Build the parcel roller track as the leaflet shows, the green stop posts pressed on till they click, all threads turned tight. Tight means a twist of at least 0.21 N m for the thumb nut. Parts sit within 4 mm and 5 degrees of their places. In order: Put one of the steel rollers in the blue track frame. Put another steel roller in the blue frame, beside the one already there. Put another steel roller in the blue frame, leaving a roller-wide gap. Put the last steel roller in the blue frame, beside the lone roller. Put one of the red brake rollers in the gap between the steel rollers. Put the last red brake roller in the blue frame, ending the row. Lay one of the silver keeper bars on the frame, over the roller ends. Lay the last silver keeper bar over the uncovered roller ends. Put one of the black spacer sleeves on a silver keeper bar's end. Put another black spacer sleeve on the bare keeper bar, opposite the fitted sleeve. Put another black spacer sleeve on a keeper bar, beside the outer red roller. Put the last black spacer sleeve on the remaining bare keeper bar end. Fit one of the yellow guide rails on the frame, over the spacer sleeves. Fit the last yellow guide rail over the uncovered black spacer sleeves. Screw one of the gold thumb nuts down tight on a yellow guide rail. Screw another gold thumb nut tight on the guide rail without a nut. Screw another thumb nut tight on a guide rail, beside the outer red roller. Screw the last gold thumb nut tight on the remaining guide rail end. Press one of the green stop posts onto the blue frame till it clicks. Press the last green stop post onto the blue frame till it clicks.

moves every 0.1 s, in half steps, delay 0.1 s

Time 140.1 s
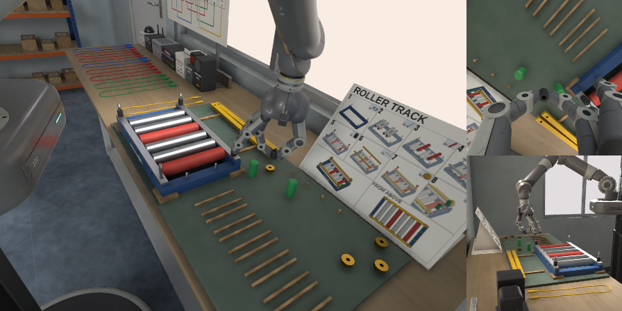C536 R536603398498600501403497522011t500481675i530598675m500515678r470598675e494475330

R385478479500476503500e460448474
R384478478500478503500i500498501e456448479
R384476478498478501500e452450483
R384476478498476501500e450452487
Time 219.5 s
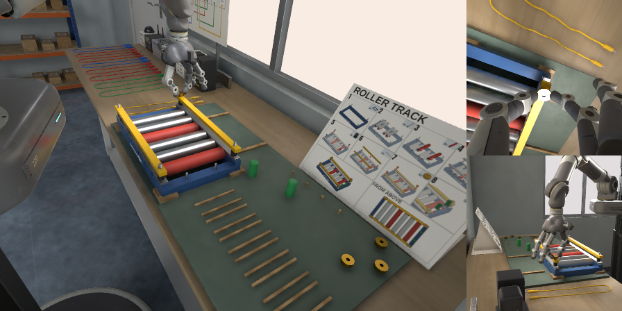C536 R463607492500600500569500572020t500477675i530596676m500520678r470596676e455492405

R500498500500556500500
hold
hold
hold
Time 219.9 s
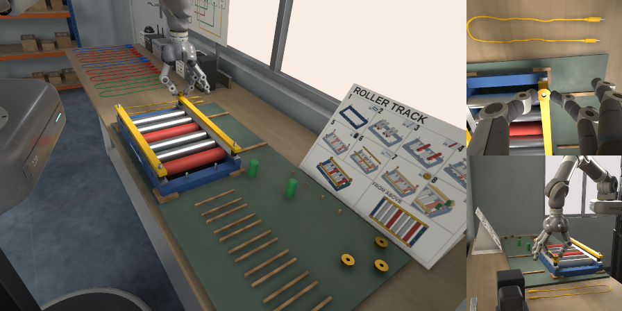C536 R463607492500600500589500545020t500477675i530595677m500520678r470595676e453491406

Rt500507498m500489496
R500498500500498500500t500499500m500499500
Rt500498500m500501500
R500500500500492500500t500497500m500502500
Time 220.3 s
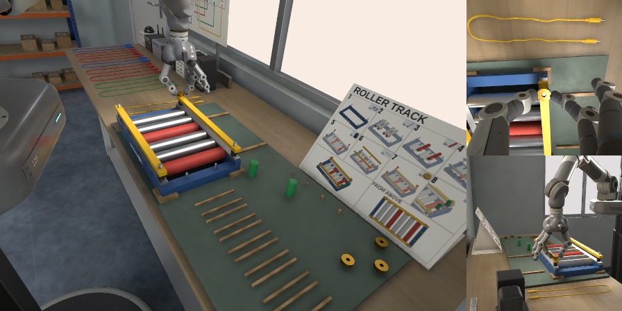C536 R463607492500600500589500546023t500475675i530595677m500522678r470595676e453491406

R499504498500462500500m500503500
R499506498500432500500t500498500
R502508499500416500500t500500499i500502499r500502499
R500506500500418500500t500499500i500516491m500502500r500514492e520514493
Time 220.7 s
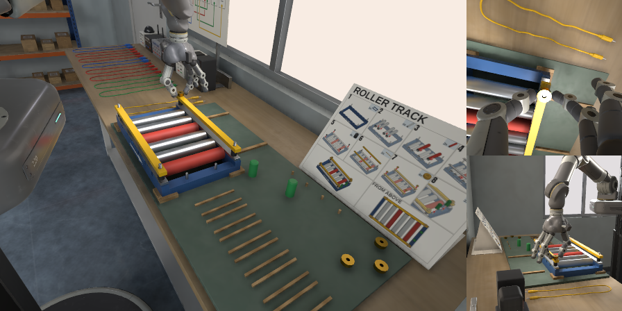C536 R462608492500600500566500575028t500473675i530595677m500524679r470595676e454492405

R500504500500448500500i500520488r500520489
Rr500519488
Ri500513491r500514491
Ri500510493r500510493
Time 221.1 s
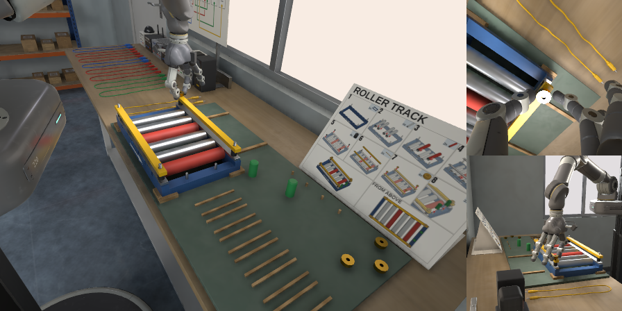C536 R463608492500600500539500592030t500473675i530613666m500526679r470615665e457494405

Rt500503501i500510492m500495500r500508494
Rt500504501m500494500
Rt500504500i500502498m500494499
Rt500501500m500498499
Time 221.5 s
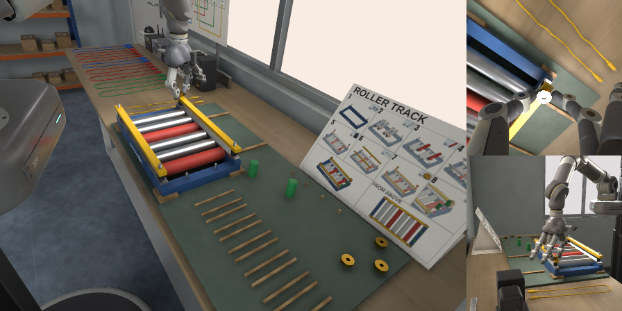C536 R463608492500600500540500592025t500474676i530623659m500523679r470624658e457494405

R500500500500502500500t500509497i500500499m500485495r500498502
R500500500500506500500t500517493i500497503m500473488r500494505
R500498500500512500500t500523490i500494505m500465483r500492506
R502498499500526500500i500493505r500492506
